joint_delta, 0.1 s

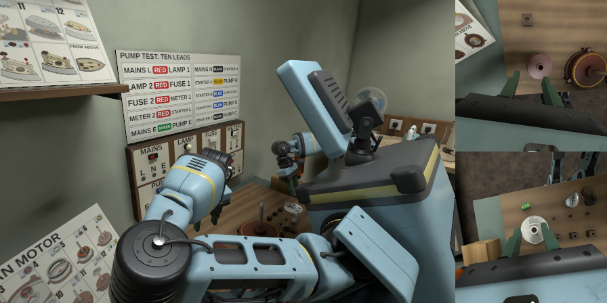R joints 127 53 -104 104 -68 101 -133, 417 -294 106, -43 -4 -90, -7 100 -1, 40. L joints 149 63 -102 130 -80 84 51, 422 251 218, 24 -7 -97, -26 -97 0, 45. Torso joints 393. Base. Camera -31 665 651, 63 -70 -33, -74 -67 1

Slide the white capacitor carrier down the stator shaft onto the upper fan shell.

R460480489491457493426500 L493500495502493494501500 T505 B500500500
